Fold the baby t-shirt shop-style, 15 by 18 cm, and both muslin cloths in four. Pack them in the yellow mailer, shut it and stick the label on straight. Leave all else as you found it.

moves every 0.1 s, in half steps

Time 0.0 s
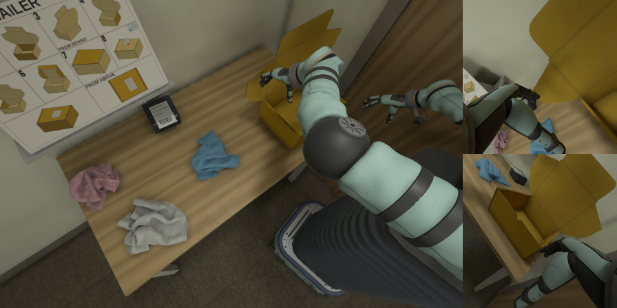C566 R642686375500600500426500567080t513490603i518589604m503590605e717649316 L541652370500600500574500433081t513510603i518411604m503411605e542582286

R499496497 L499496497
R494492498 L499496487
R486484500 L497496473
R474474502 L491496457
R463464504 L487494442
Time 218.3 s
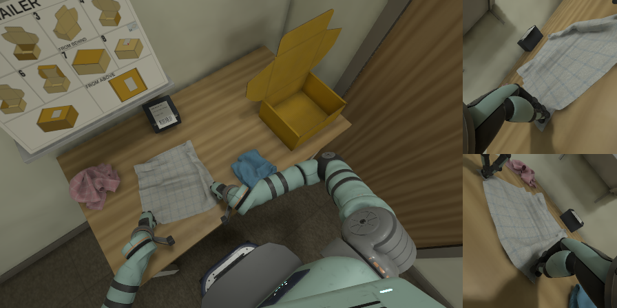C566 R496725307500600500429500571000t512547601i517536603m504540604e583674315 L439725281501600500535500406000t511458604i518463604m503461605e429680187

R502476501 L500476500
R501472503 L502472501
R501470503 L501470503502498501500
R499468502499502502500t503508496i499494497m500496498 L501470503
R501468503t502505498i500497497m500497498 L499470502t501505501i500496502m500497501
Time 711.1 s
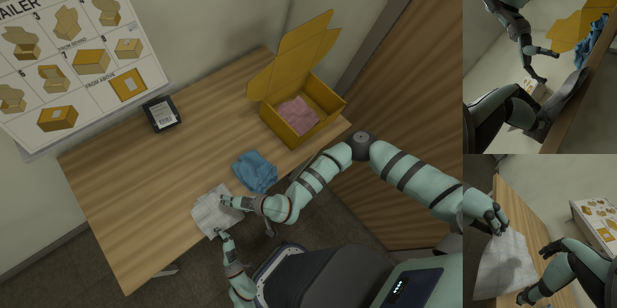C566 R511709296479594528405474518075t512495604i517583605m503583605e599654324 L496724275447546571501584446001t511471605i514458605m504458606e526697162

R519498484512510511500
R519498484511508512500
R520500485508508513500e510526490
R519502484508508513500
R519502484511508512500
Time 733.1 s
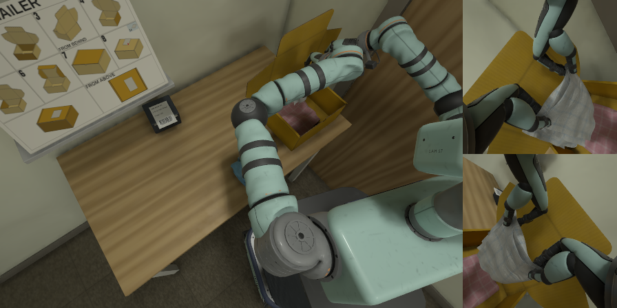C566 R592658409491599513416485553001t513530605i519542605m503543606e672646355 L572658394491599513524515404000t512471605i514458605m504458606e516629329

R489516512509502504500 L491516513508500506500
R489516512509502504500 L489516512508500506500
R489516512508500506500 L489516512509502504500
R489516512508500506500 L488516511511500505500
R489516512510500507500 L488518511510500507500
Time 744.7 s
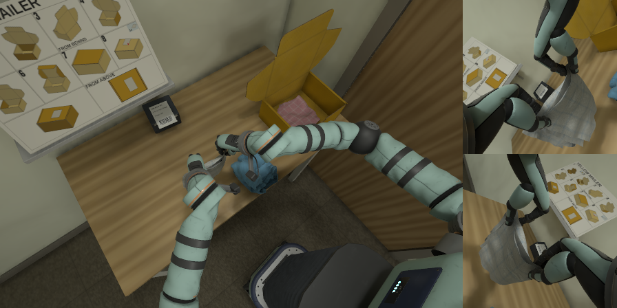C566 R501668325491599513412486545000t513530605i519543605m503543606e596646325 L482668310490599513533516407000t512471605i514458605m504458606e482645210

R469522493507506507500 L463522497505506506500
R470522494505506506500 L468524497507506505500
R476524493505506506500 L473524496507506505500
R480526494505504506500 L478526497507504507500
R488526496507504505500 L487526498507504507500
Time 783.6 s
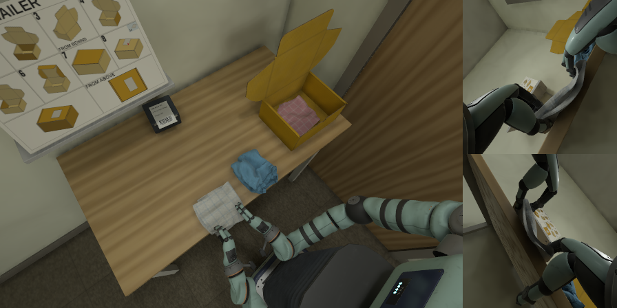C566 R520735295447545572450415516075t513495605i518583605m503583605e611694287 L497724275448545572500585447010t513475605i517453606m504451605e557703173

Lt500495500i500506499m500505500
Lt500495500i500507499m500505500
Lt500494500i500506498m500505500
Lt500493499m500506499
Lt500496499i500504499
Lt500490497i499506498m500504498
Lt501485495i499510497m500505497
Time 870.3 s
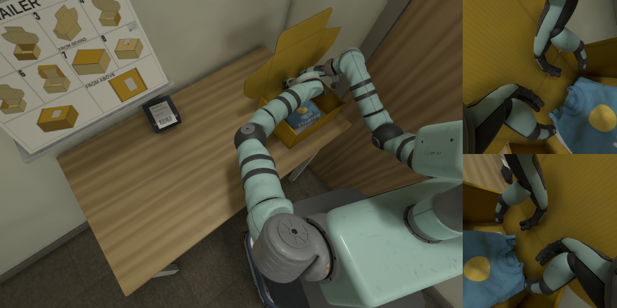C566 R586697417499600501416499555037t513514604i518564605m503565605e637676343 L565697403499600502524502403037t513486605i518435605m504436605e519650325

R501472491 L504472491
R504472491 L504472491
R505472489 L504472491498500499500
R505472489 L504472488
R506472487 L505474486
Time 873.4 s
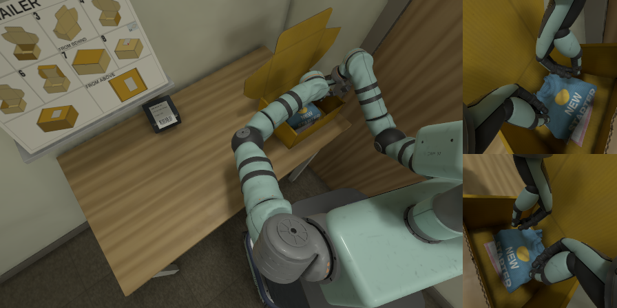C566 R595697400515596478418525552000t513532605i517547605m504543605e641679341 L574697388515597479522476406000t513466605i518453606m504458606e517653323

R505518486492500494500 L504518488492500494500t501493497i499506498m500503498
R504520488492500494500t500505498i500497499m500498499 L502520490492500494500t501490496i499507497m500504498
R504520488492500494500t501509497i500494498m500497499 L502522490492500494500t500497499i500502499m500501499
R504520488492500494500t500508497i500495498 L502522490492500494500
R502522490492500494500t500504499i500497499m500499500 L502520490492500494500
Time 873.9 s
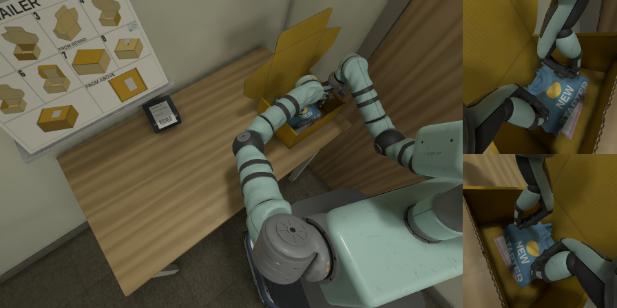C566 R597703396521593471420533549000t513536604i518544605m503541605e641680340 L575704385521593471521467408000t512464604i518456605m503459605e518656322

R504520491493500495500 L502520490493500495500
R503516492495500497500 L501518491495500497500
R502510494496500495500m500499499 L500512493495500497500
R501504496
hold
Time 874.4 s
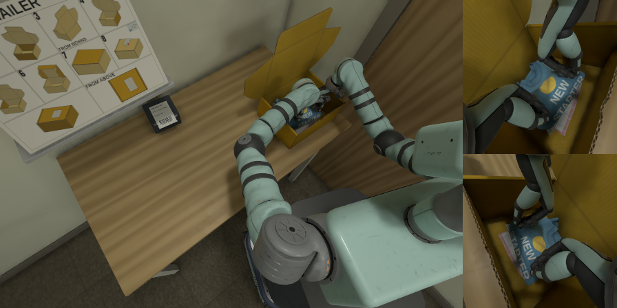C566 R598709395525591466421540547000t513536604i518544605m503541605e640680340 L576709383524591466519461410000t512464604i518456605m504459605e519658321

hold
hold
R499498497 L499500497
R499502497 L499504497
R501506496 L501506496
R499506494 L501506496
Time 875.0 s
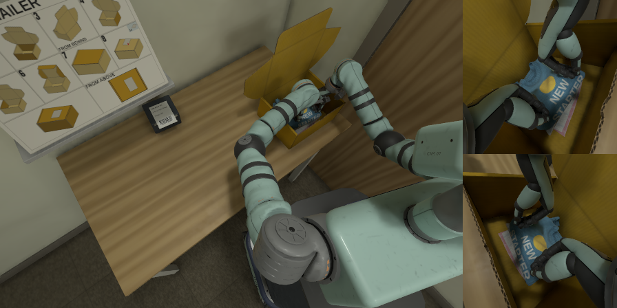C566 R598710395525591466421540547000t513536604i518544605m503541605e641680339 L576710383524591466519461410000t512464604i518456605m504459605e519659321

R499506494 L501508496
R501508496m500498500 L501508496
R499508497t501507497i499495498m500496499 L501506496
R499506497t501511496i499493497m501495498 L501506496
R501506496 L499508497t501494498i499504498m500504499
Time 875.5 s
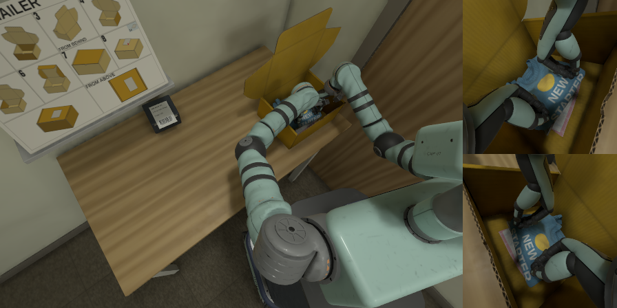C566 R598713394525591466421540547000t513536604i518543605m503539605e641681338 L577713383524591466519461410000t512464604i518456605m504459605e520660320

R501506496 L498508496t501490496i499506497m500505498
R501506496 L499506494
R499506497 L501506496
R499506497499502502500 L499508497m501503499
R501508496 L499508497
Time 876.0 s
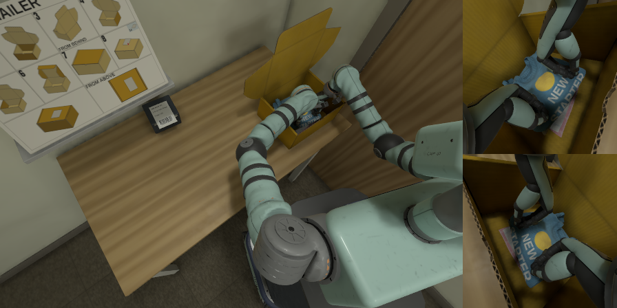C566 R598716394524591465421540548000t513537604i518543605m504539605e641682337 L577716382524591466519461410000t512463603i518456605m503460605e521661320

R501508496 L501506496
R501506496 L501506496
R501506496 L501508496t501492497
R501508496 L501508496
R501508496 L501508496
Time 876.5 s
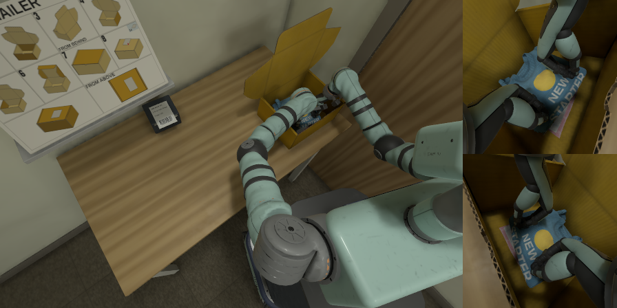C566 R599718393524591465422539548000t513537604i518543605m504539605e641683336 L577719382524591466519461410000t513463603i518456605m504460605e521662319

R499508497 L501508496
R499508497 L499508497
R501508496 L499508497
R501508496 L501508496
R499508497 L501508496
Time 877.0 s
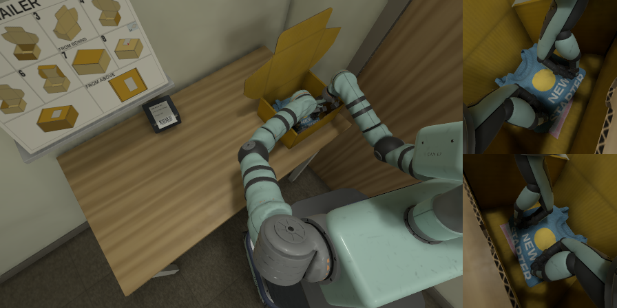C566 R599721393524591465421539548000t513537604i518543605m504539605e642684336 L577721382524591466519461410000t513463604i518457604m504462605e522664319

R499506497 L499508497
R499504497
L498504496
R501496498 L498498499
hold
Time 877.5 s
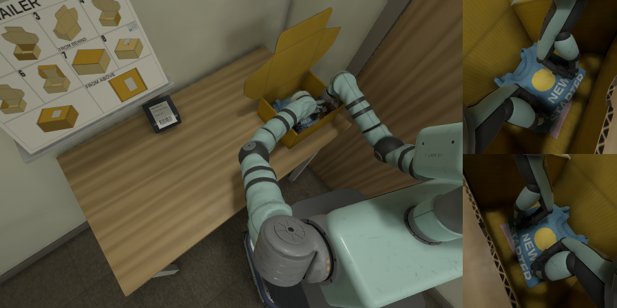C566 R599722393524591465421539548000t513537604i518543605m504538604e642684336 L577721382524591466519461410000t513464604i518457604m504462604e523664319

L499500497
hold
hold
hold
hold
R499500497
L498500496
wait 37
R498494499 L498496499
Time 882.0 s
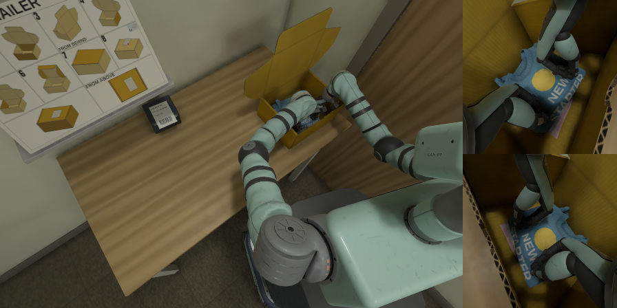C566 R599722393524591465421539548000t513537604i518543605m504538604e642684336 L577721381524591466519461410000t513463604i518457604m504462604e522664319

R499486502502500501500 L497488501502500501500
R498480503503500502500 L496482502
R495474504503500502500 L496476502502500501500
R495470504503500502500 L496470502503500502500
R495470504503500502500 L496470502
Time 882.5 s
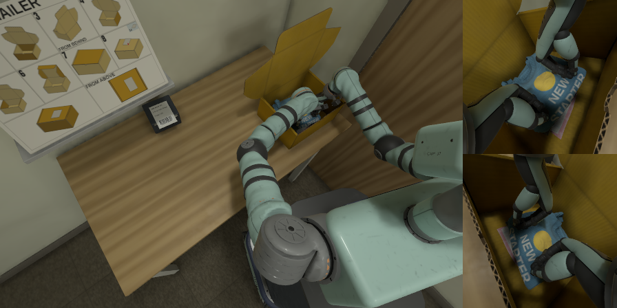C566 R598717395522592467421537549000t513537604i518543605m504539605e642683337 L577717383523592467520463409000t513463604i518457604m504461605e521662320

R497470505 L494472501503500502500
R497470505503500502500 L493472503
R495470504 L495470504503500502500
R495470504504500501500 L498470503
R495472507504500501500 L497472501504500501500
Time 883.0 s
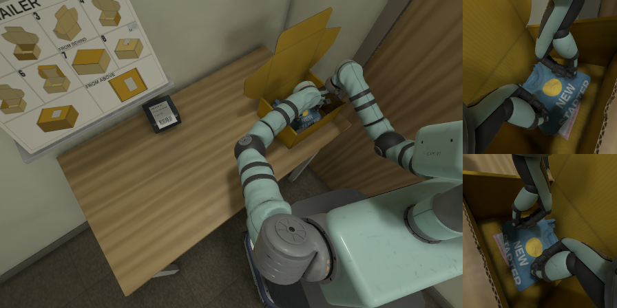C566 R597710396521593470420534549000t513537604i518543605m504539605e641681339 L576710384521593470520466408000t513463604i518457604m504461605e519659321

R497472505503500502500t501506497i499496498m499500499 L497474501t500498500i500501500m500499500
R496476502t500502499i500498499m499502500 L496478502502500501500
R497482501502498501500i500498499 L497482501t500499499
R498490499 L498488499502500501500
Lt500498499
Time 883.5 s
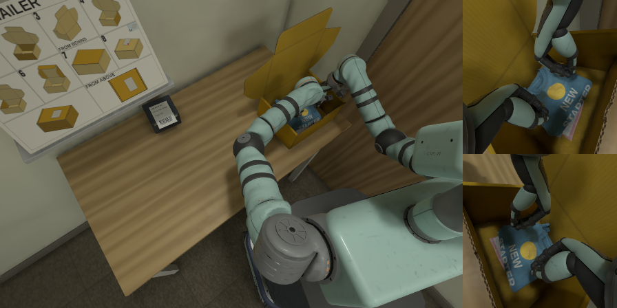C566 R596705398520594472419532550000t513536604i518544605m503541605e641679340 L575705385520594471521467408000t513464604i518456605m504459605e518657322

Rm500499500
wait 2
R499500494498502499500 L499500494498500499500
R500504493495502497500 L500504493495500497500
R502506490493500495500 L500508493493500495500
R503508485492500494500 L501510491492502494500
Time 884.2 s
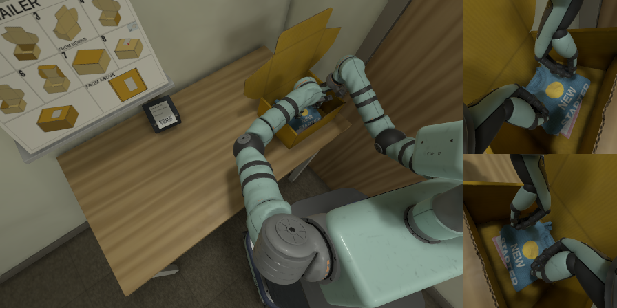C566 R596706397522593469420535549000t513536604i518544605m503540605e641679340 L575706384522592469520465409000t513464604i518456605m504459605e519658321

R501510484490500493500 L501510488490500493500
R503512485490500493500 L502510487490500493500
R503512485490500493500 L502512487490500493500
R503510485490500493500 L501512488490500493500
R503510485490500493500 L502510490490500493500
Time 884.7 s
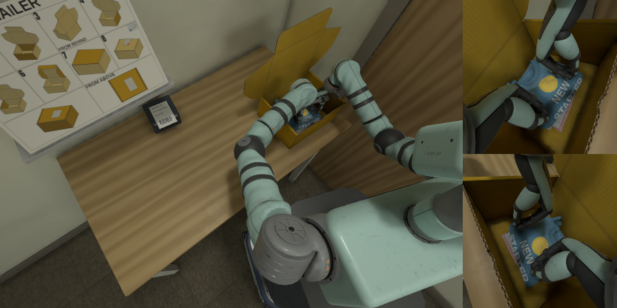C566 R597710393528588461423545545000t513536604i518544605m503540605e640679340 L576710381528587460517455412000t513464604i518456605m504459605e519660320

R503510485492500494500 L502510490492500494500
R504508488493500495500 L501508491493500495500
R501504491495500497500 L500504493495500497500
R500500493497500498500 L499502494
hold
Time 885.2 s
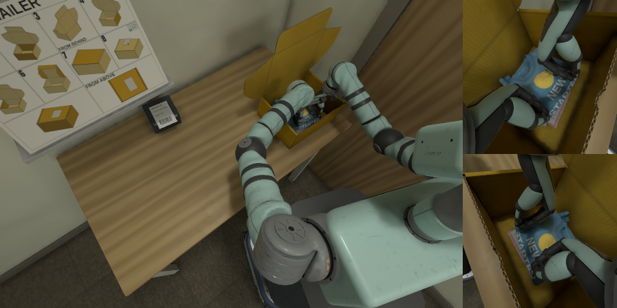C566 R598712391531584455425550543000t513536604i518544605m503540605e640679340 L577713380531584455515449415000t513464604i518456605m504459605e520661320

hold
L499496497
hold
R499500497 L499500497
R501504496 L501504496
R501506496 L501506496
R501506496 L501506496
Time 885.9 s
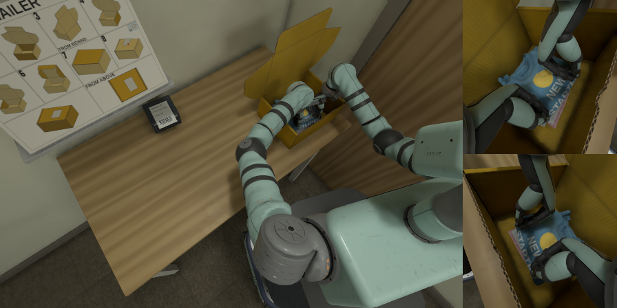C566 R598714390531584455425551543000t513536604i518544605m503540605e640679340 L577714380531584456515449415000t513464604i518456605m504459605e521662320

R501506496 L501506496
R501504496 L499504494
R501504496 L498504496t500496499i499503499m500503499
R501504496t500504498i499497499m501497499 L499506497t501492497i499506498m500504498
R501506496t501508497i499494498m501496499 L501506496t501490496i499507497m500504498
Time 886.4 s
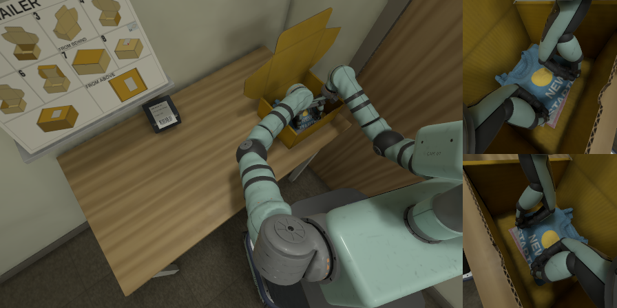C566 R599716390531584455425551543000t513536604i518544605m503540605e640680339 L577716379531584455515449415000t513464604i517456605m504460605e521663319

R501506496t501510496i499493497m501496498 L501506496
R501504496 L501506496t501491497
R501504496i499493497m500497498 L501506496
R501506496 L501504496
R501506496 L501504496
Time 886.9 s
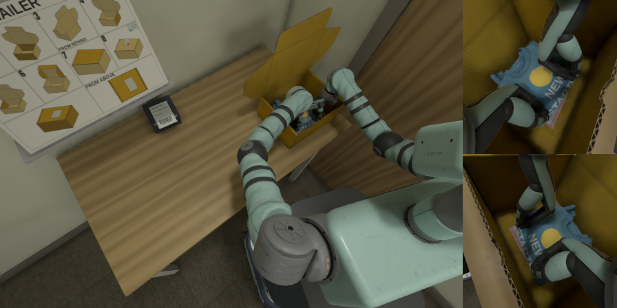C566 R599718389531584455425551543000t513537604i518543605m504539605e640681338 L578719379531584455515449415000t513463604i517456605m504461605e522664319

R501506496 L501506496
R502506497 L499506497
R502504497 L499506497
R501504496 L501506496
R501506496 L501508496
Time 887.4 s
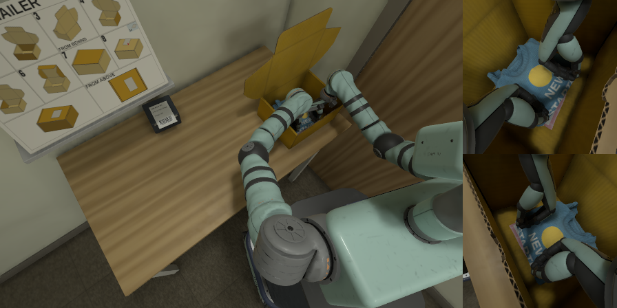C566 R600721389531584455425551543000t513537604i518543605m504539604e641682338 L578721378531584456515449415000t513463604i517456605m504461604e523664318

R499506497 L501508496
R499506497 L501508496
R502508497 L499508494i500506498
hold
L501506496
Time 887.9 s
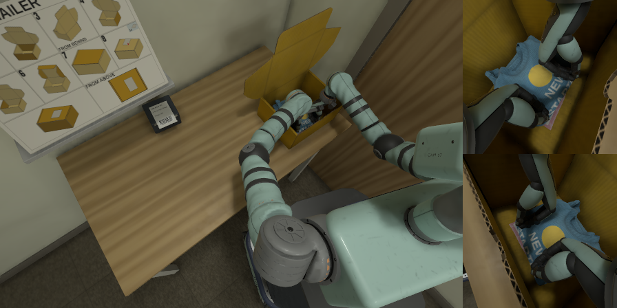C566 R600723389531584456425550543000t513537604i518543605m504537604e641682337 L578722378531584456515450415000t513463604i518457605m504463604e523665318

hold
hold
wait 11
R501494498500500500500 L498496496
R500484500503500499500 L498488496502500501500
R499474502504500501500e496500499 L498476499503500502500
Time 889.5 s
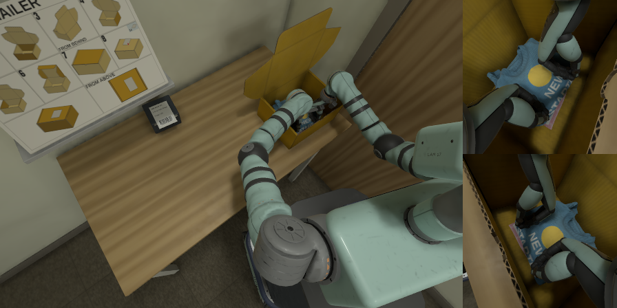C566 R600721389531585457425549544000t513537604i518543605m504538604e641682337 L578721378530585457515451414000t513463604i518457605m504463604e522665318

R497464505507500505500 L497466501505500503500
R495460504507500505500m500498499 L496460502507500505500m500502499
R495458504507500505500 L496460502507500505500i499507497m500502499
R495460507508500506500 L496460502508498506500
R495462507510500507500 L496462502510500507500
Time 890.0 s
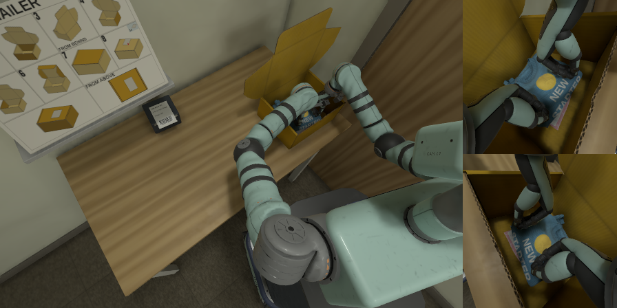C566 R598711392526589463422542547000t513537603i518543605m504538604e641682338 L577711380526589463518458411000t513463604i518456605m504462604e519662319

R497462505511500508500 L496464502511500508500
R497462505513500509500m500500499 L496464502513500509500
R495464507513500509500t500502499i500498499m500502500 L495464504513500509500t501495498i499504498m500499500
R494464505511500508500 L495464504511500508500t500499499i500502499m500498500
R495464507513500506500t500501499 L495466504511500508500i500502499
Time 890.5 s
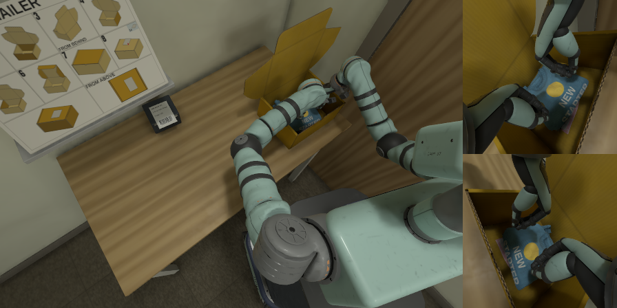C566 R597701394518595474419529551000t513537603i518544605m504540605e643681338 L576702382518595473521470407000t513463604i518456605m504460604e517658321

R494466508514500507500 L495466504514500507500m500499500
R494466508513500509500 L495464504514500507500e493478507
R495466507511500508500i500498500 L495466504511500508500
R495466507511500508500e494500501 L495466504511500508500
R494468508513500509500 L495468504513500509500
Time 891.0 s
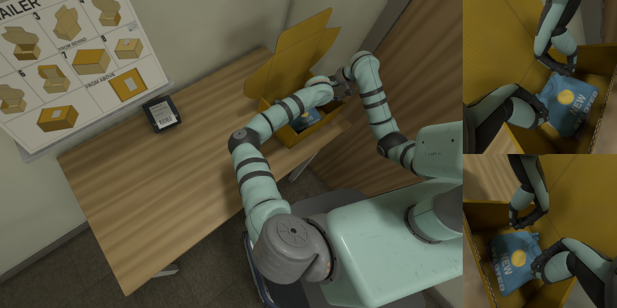C566 R595693397510598486417516554000t513536603i519544606m504540604e644681338 L574693384511598485523483404000t513464604i518456605m504460604e515653323

R494468508513500509500 L494468505513500509500
R494466508513500509500t500502500i499498499 L495466507511500508500
R494468508511500508500 L495468507511500508500
R494470508511500508500 L495470507513500509500i500502499
R495476507511500505500 L495474504510500507500
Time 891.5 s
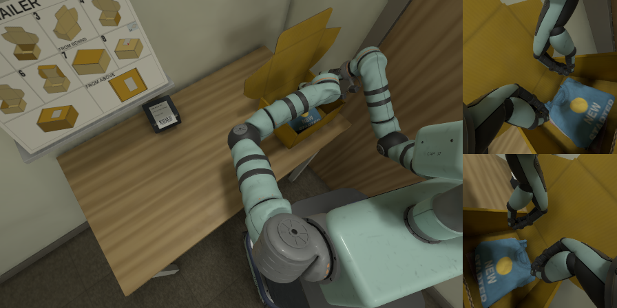C566 R593685401502600497416503555000t513536604i518544605m504540604e644681339 L573686387502600497524496403000t513464603i518456605m504460604e514649324

R497482505508500503500 L496482502507500505500
R496488502505500503500 L497490501
Li499502500
R499496497500500500500
hold
hold
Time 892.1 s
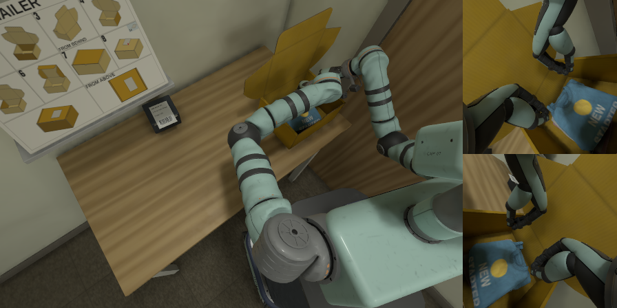C566 R593684402500600500416500555000t513537604i518544605m504541605e644681339 L572684387501600499524499403000t513464603i518455606m504460604e514648325

R503494499499504504500 L496496495
R509488501499510509500 L494496491502500501500
R512482504498516513500 L492494490
R515478506499520519500 L491494489
R517478507498522520500 L490496486502500501500
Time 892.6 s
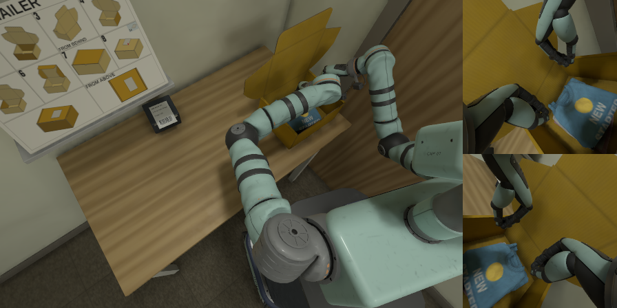C566 R595681403490600499423493564000t513537604i518544605m504541605e645682338 L571684386500600499524499403000t513464603i518455606m504460604e513648324

R517480507498522520500e497508491 L490496486
R516480509498522520500 L489496488
R516480509498522520500 L489496488502500501500
R517482507498522520500 L490496486
R517482507498522520500 L490496486
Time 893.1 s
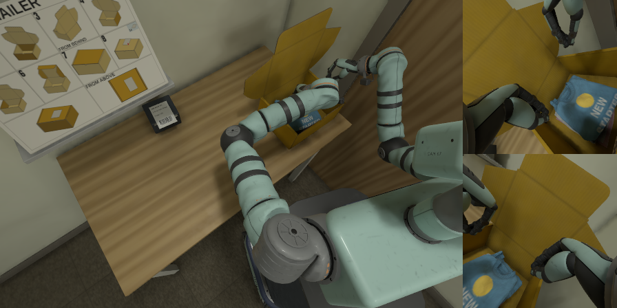C566 R600676406470595500441482579000t513537604i518544605m504541605e646684335 L568683383499600501524501403000t513464603i518455606m504460604e509649323

R515482506498522520500 L492496487
R515484506498522520500 L491496489502500501500
R515486506498522520500 L491496489
R515486506498522520500 L491496489
R515488506498524520500e502510487 L491496489502500501500
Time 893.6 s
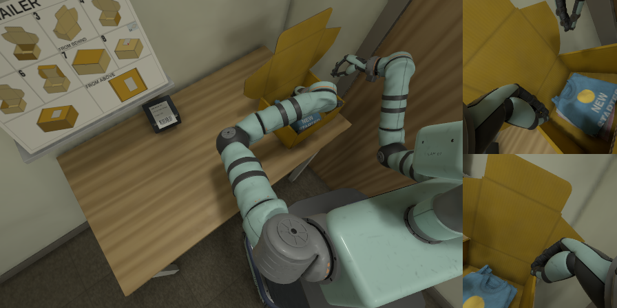C566 R604672409452588506464475590000t513537604i518544605m504541605e645687332 L566683380498600502524502403000t513464603i518455606m504460604e506649322

R515490506498522520500e515510486 L491498489
R515492506498522520500e509510487 L491498489
R515494506498522520500e497512483 L494496488
R514494505498522520500e501510484 L492496490502500501500
R512496504498522520500e511510484 L492498490
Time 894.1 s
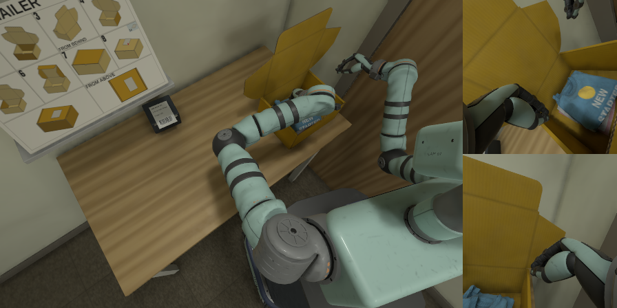C566 R608671412438577515489473596000t513537604i518544605m504541605e647690327 L564683378498600503524504403000t513464603i518455606m504460604e504650321

R513498506498522520500e504510483 L492500490
R511498508498522520500e502508487 L492500490
R510496510498522520500e506506487 L492500490502500501500i500503499
R510496510499522519500e498508489 L494502491
R510496510499522519500e495508489 L494502491t500498500
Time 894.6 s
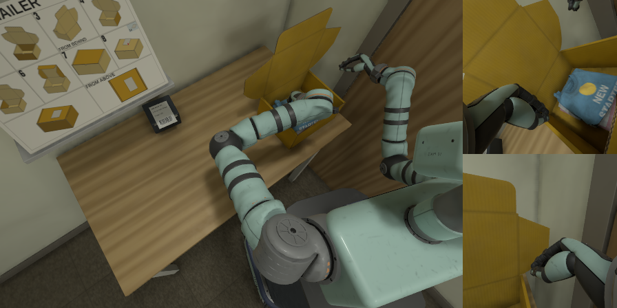C566 R610670415429566526512475596000t513537604i518544605m504541605e649693323 L563684376497600504524505403000t513464603i518456606m504460604e502651319

R508498510498522520500e501506491 L492502490
R506498512498522520500e504504491 L492502490
R508498510498522520500e503502492 L493504493502500501500
R506498512498522520500e499502494 L494506491
R506496512498524520500e497502498 L494506491
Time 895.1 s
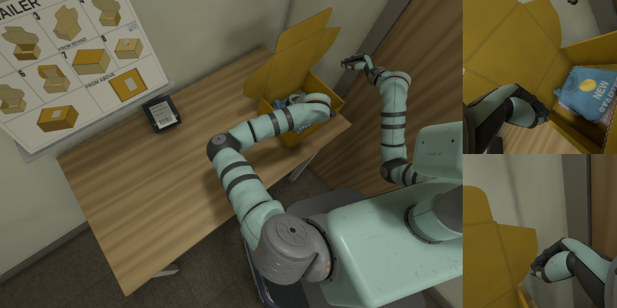C566 R613670419425553540536483592000t513537604i518544605m504541605e650694320 L561686374496600505524505403000t513464604i518456606m504460604e500652318

R505496513498524520500e494502498 L494506491t500498499
R505498513498522520500e490500500 L494506491502500501500
R505498513498522520500e487500501 L495506494
R504498512496522519500e486500503 L495506494
R503498509497518515500e488500504 L496504492
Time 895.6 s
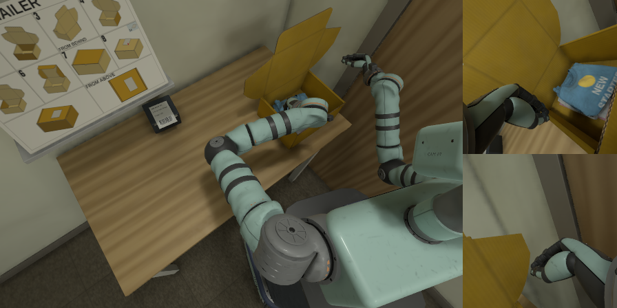C566 R615670425426538556559497581000t513537604i518544605m504541605e647694320 L559688372496600505524506403000t513464604i518456606m504460604e499654317

R501496506500512510500e491500503 L497502493
R501496503501506506500
L499498497
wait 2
Rt502503499i500502501m500501500
Rt519511496i502522503m499512504
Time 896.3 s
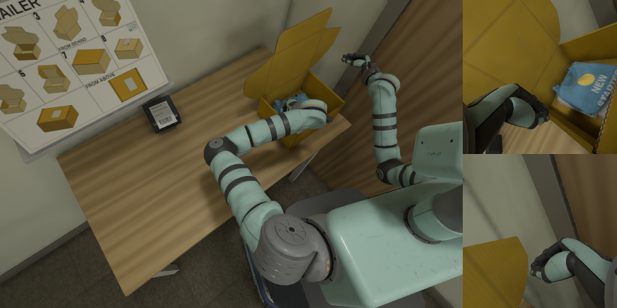C566 R615670426428535560564500577000t513537604i518545605m504541605e646695320 L559689372496600505524506403000t513464604i518456606m504460604e498654316

Rt534521487i504552495m498544506
Rt537532475i504566480m499568495
Rt522537466i503555474m501570482
Rt503534468m502547479 Li500502499
Rt496522478
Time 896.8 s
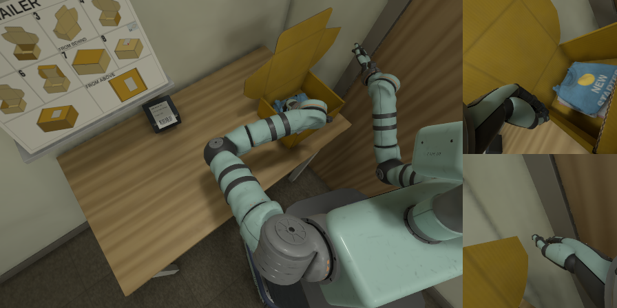C566 R615670426428535560564500577028t554576572i523616586m503617596e646695320 L559689372496600505524506403000t513464604i518456605m504460604e498654316

Rt499509489i500501499
Rt499502497i498486509m500493504
Rt502497502i497465512m500473510
Rt502496504i497457505m500456506
Rt504495504i498464496m500459499
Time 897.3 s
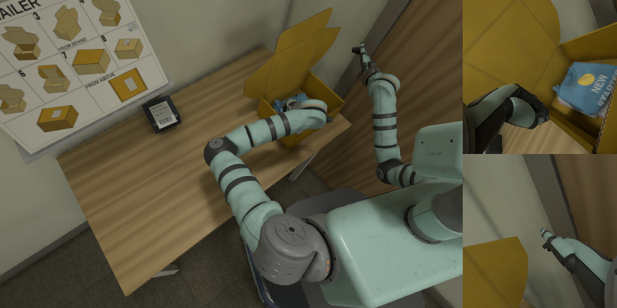C566 R615670426428535560564500577000t551584564i520588595m504599601e646695320 L559689372496600505524506403000t513463604i518455605m504460604e498654316

Rt503497503i499481494m500474495
Ri500493497
Ri500497498m500495497
Rm500497497
Rt500498501
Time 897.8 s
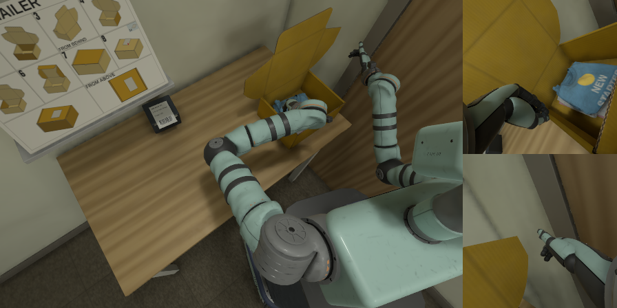C566 R615670426428535560564500577000t554581567i519568588m504571594e646695320 L559689372496600505524506403000t513463604i518455605m504460604e498654316

Rm500499499
Rt503497502
Rt510492503 Li499503499
hold
Rt509491502
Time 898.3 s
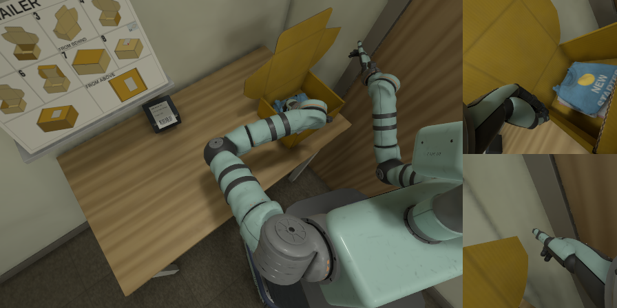C566 R615670426428535560564500577000t561574570i519568588m504571593e646695320 L559689372496600505524506403000t513464604i518456605m504460604e498654316

Rt508491502
Rt508491502
Rt508490501
Rt507490501
Rt505492501
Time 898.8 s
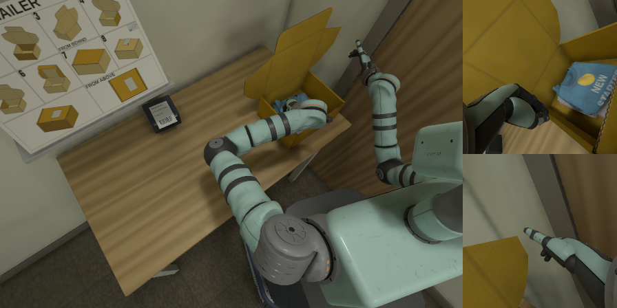C566 R615670426428535560564500577000t572561572i519568588m504571593e646695320 L559689372496600505524506403000t513464604i518456605m504460604e498654316

Rt503496500
Rt503497499
Rt503497500 L499498497i500502499
Rt503496500 L499500497503500499500
Rt504495500 L499502497
